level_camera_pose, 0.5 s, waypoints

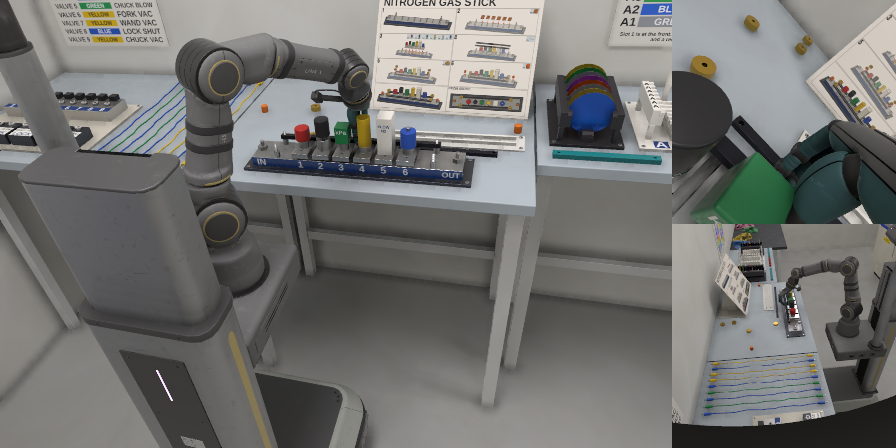R -2 599 1089, -5 99 -11, 27 12 95, 11, tips 12 24 105, 18 48 106, 3 48 105. Base. Camera 1509, -6 62 79, 100 9 0
R499650522495599489527512595011t500500500i500500500m500500500 B500500500

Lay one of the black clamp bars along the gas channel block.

R499650522496599488527512595020t501495500i500503500m500504500
